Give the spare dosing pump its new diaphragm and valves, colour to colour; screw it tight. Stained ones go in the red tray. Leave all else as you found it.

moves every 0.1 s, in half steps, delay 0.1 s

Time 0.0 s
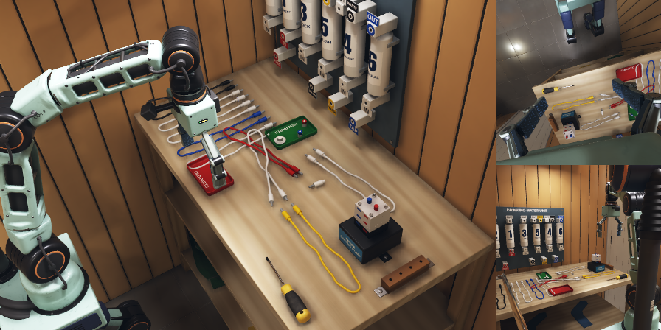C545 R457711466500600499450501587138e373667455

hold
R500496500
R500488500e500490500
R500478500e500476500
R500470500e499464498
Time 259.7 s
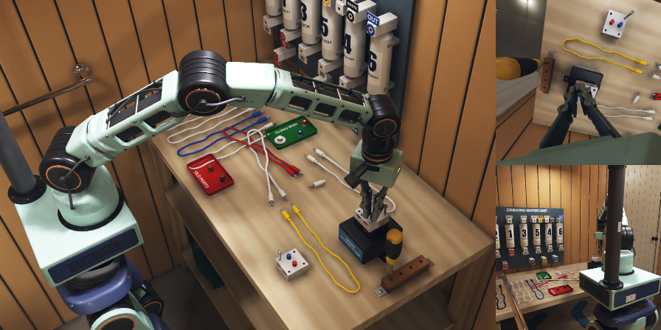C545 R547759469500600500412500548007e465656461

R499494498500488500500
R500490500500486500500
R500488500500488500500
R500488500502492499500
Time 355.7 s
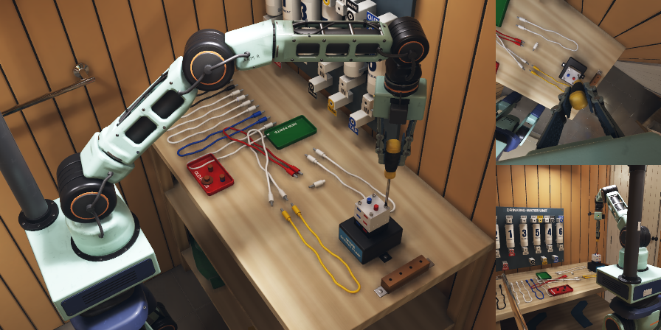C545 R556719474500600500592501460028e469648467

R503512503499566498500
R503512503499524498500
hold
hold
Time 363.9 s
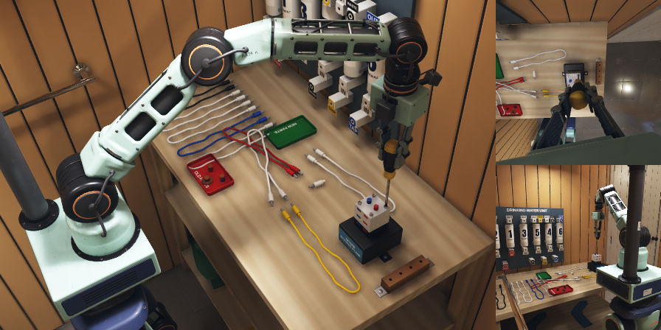C545 R556720474500600500569500428028e468647469

R500494500
R500484500500492500500
R500484500500454500500
R500494500500412500500
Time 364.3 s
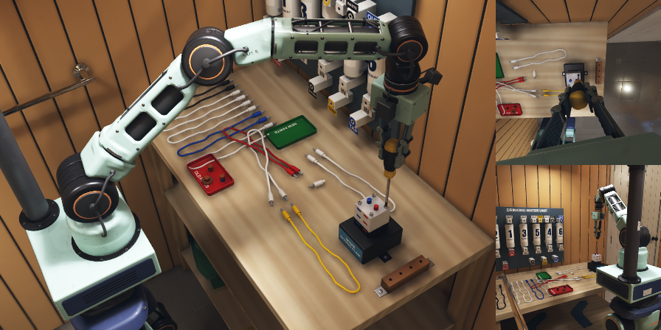C545 R556718474500600500574500433028e468647468

R500500500500392500500
R500498500500390500500
R500498500502390499500
R500500500502390499500
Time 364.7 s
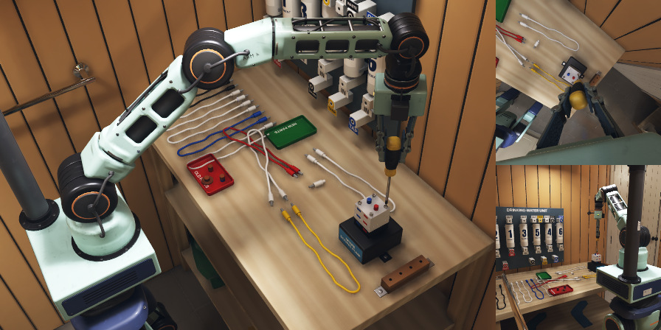C545 R556717474500600500600500495028e468647466

R499500498500388500500
R498500501500390500500
R498500501500390500500
R500500500500390500500
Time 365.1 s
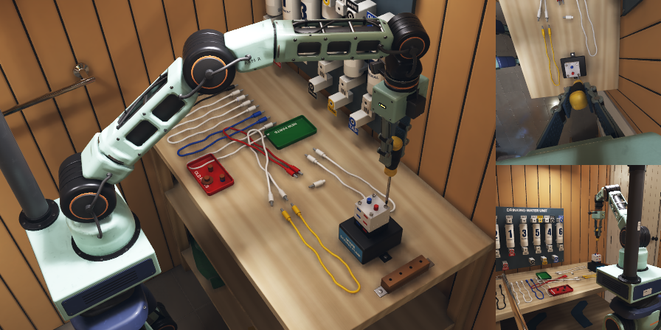C545 R556718474500600500571500571028e469646462

R500498500502390499500
R500500500502390499500
R499500498500392500500
R501500497499388498500
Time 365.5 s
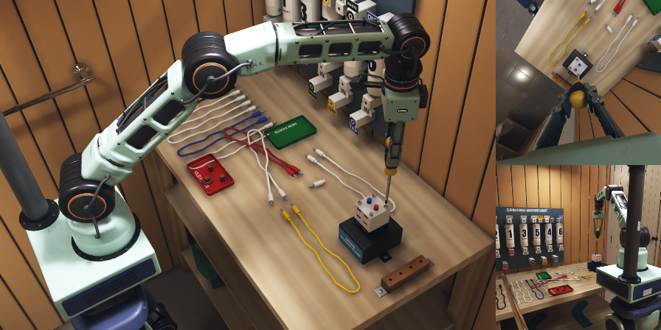C545 R556718474500600500484500599028e469645458

R502500499500390500500
R500498500500388500500
R501500502500392500500
R500500500502390499500
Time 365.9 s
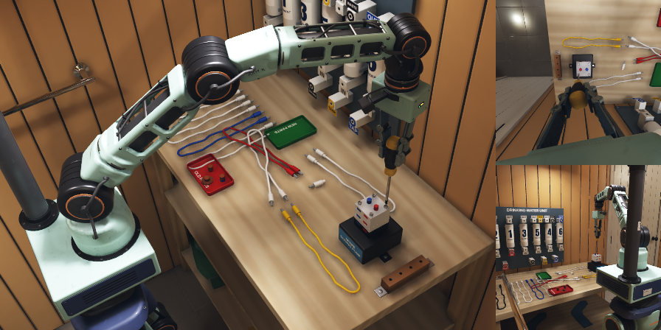C545 R556718474500600500416500555028e470646455

R500500500502388499500
R500500500500390500500
R500502500499390498500
R501504502500398500500
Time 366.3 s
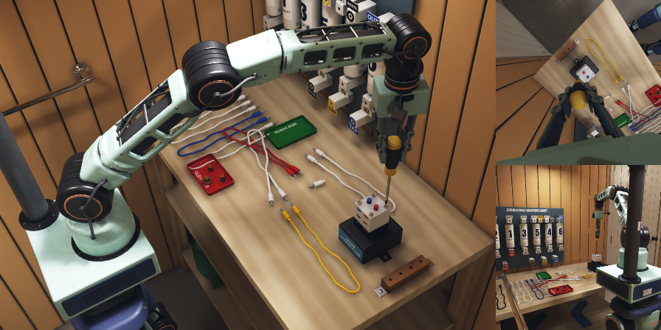C545 R556718474500600500404500474028e471646451

R500510500500438500500
R500518500500486500500
R498512501500542500500
R500506500500588500500
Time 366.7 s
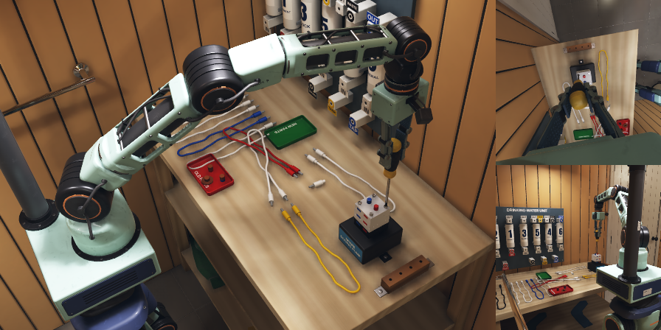C545 R556720474500600500417500444028e471646450

R501506502500610500500
R501506502500614500500
R501506502500612500500
R503506501500610500500
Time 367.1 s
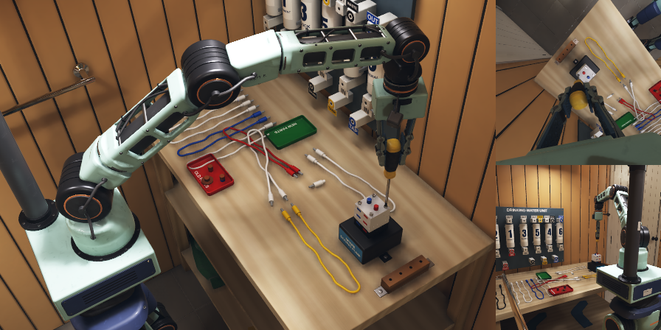C545 R556720474500600500401500511028e470646453

R503506501500610500500
R503506501500612500500
R501506502500614500500
R501506502500612500500
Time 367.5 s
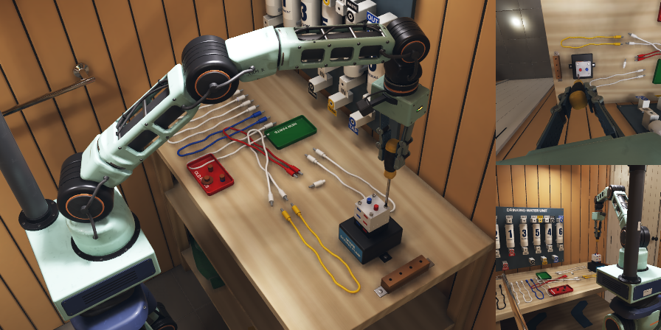C545 R556720474500600500441500580028e470646457

R501506502500612500500
R503506501500612500500
R503506501500614500500
R503506501500614500500
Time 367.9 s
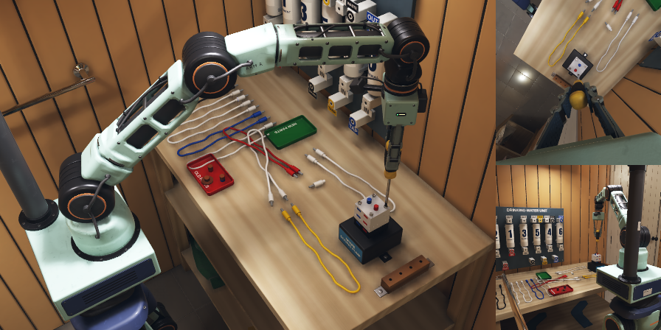C545 R556720474500600500529500596028e469646461

R501506502499614498500
R501506502499614498500
R503506501500614500500
R504506500500614500500
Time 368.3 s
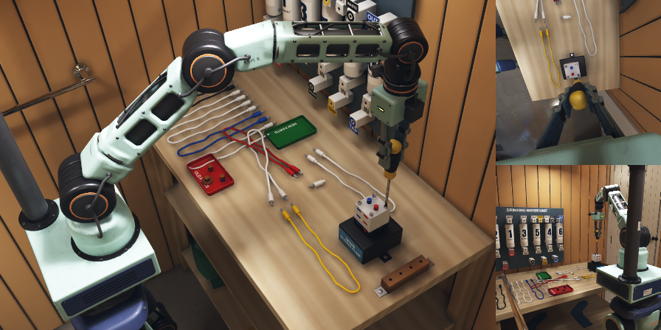C545 R556720474500600500591500542028e468646465

R503506501500614500500
R501506502498612501500
R503506501498612501500
R503506501498606501500
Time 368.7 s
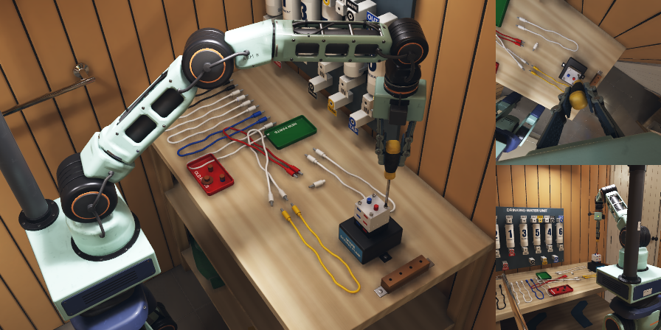C545 R556720474500600501592500461028e468648468

R500506500500568500500
hold
hold
hold
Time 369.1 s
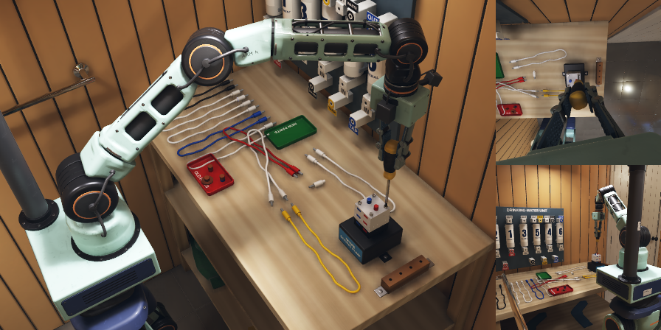C545 R556720474500600501570500428028e468648470

R503494501
R501484502500494500500
R500484500499456498500
R497494499499412498500
